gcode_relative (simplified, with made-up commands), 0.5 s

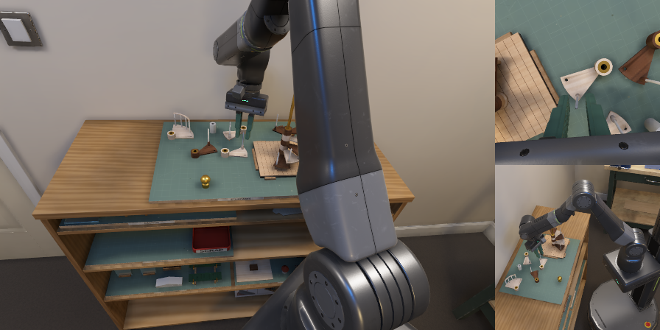R 519 -246 934, -11 19 -98, 87 49 0, 20. Base. Camera 75 242 1409, 48 -57 -67, -72 -69 7

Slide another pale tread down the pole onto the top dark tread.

G91 G1 X0.2 Y-0.3 Z-22.3 A0.0 B0.0 C0.0 S0.0
